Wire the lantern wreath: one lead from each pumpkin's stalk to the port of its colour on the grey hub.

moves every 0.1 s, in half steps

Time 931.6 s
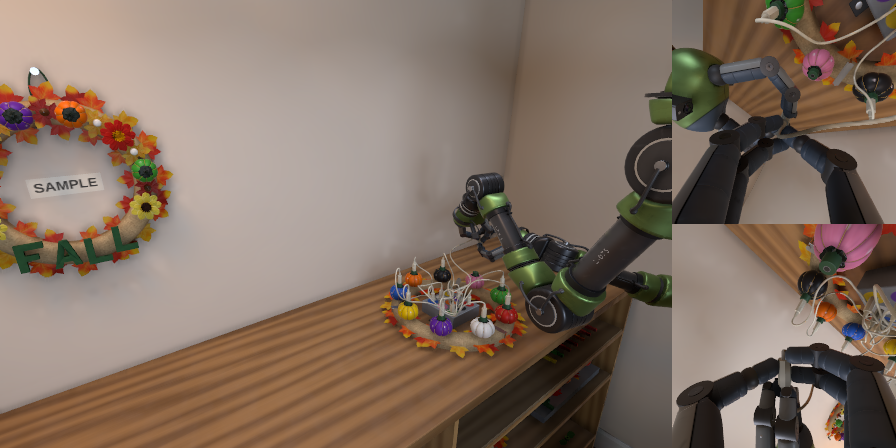C517 R610609522422530555469557424006t500488628i512510628m488512630e728617447 L608601519550574545414537536000t500505644i512491647m488501644e617609425

Rt500508496i500493497
hold
Rm500493497
Rt500507496
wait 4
L503498497498500499500t500477486m500513493
L505498498t500485491i500515493m500506496
Lt500500498i500503498m500494501
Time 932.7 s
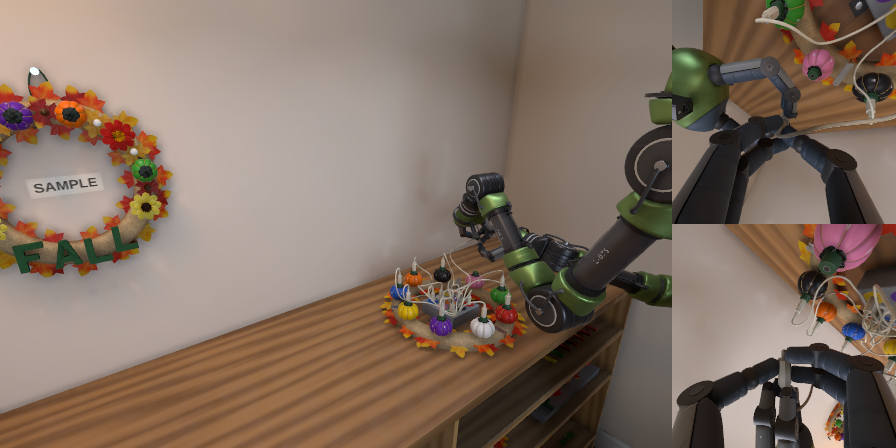C517 R610609522422530555469557424006t500488628i512510628m488511630e728617447 L608601518550574545414537536000t500505644i512491647m488501644e617609425

L503500499t500511501i500495500m500485503
Lt500513502i500493500m500485503
Rt500504498i500496498m500496498 Lt500513502i500492501
Lt500506501i500496500
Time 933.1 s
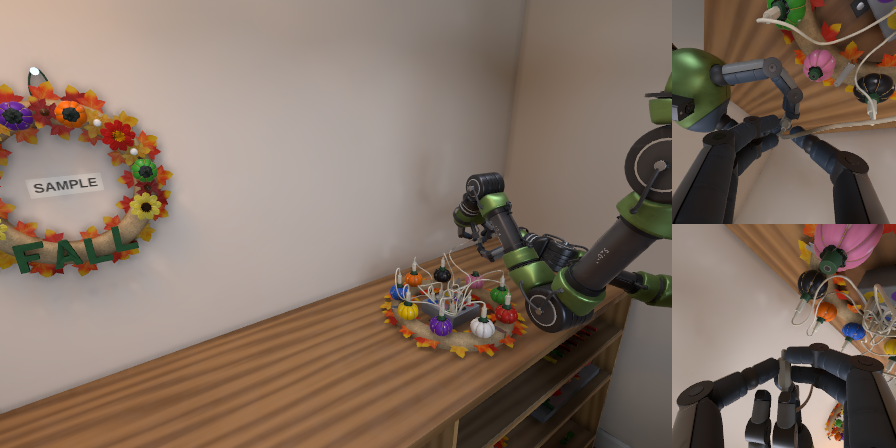C517 R610609522422530555469557424006t500488628i512510628m488511630e727617447 L609601519550574544414537535014t500517645i512485646m488486647e617609425

Lt500501500i500499500m500498500
Lt500498500
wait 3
L501498498499502502500t500496500i500504500m500505500
Lt500495500
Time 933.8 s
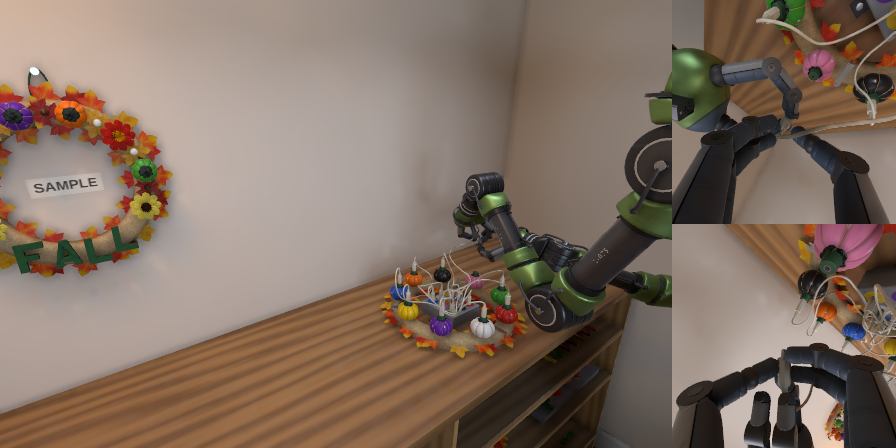C517 R610609522422530555469557424006t500487628i512510628m488512630e727617447 L608601519550575544414537536012t500515646i512485646m488486647e617608425

Lt500495500i500505500m500505500
Lt500495500i500505500m500506500
Lt500495500i500505500m500506500
Lt500495500i500505500m500506500
